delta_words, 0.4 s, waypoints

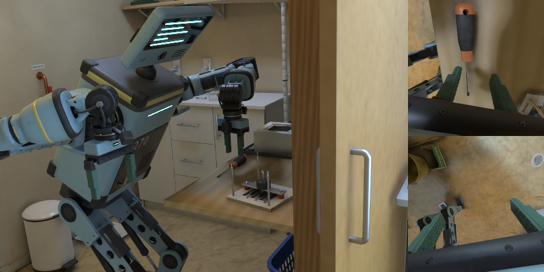R -245 370 990, 0 100 0, -56 0 -83, 110. L 77 463 1510, 0 100 0, 70 0 -72, 48. Base. Camera 542, -2 26 97, 100 7 0

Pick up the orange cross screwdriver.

R up 1 cw 1 L left 3 down 8 away 30 ccw 13 B500500500
